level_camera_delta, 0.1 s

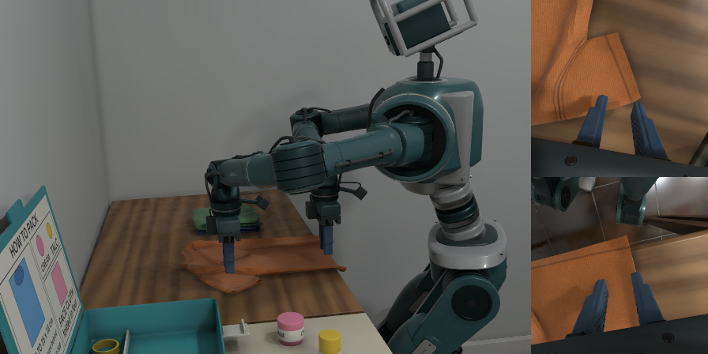R 128 525 1383, 1 100 0, 14 0 -99, 29. L -98 519 1276, 0 100 1, 15 1 -99, 29. Base. Camera 579, -1 24 97, 100 3 0

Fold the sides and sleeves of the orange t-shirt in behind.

R500515498500500500500 L501518496 B500500500
